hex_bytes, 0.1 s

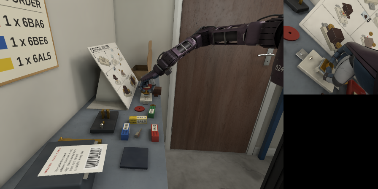R 20 275 719, -8 100 3, -100 -8 3, 4, tips 15 27 90, 15 48 92, 6 38 53, -8 37 47, -18 35 43. Base. Camera 310, 0 37 93, 100 0 0

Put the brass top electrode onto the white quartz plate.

80480280C800800800FFF800800800800800800800800800800800800800800800800800800
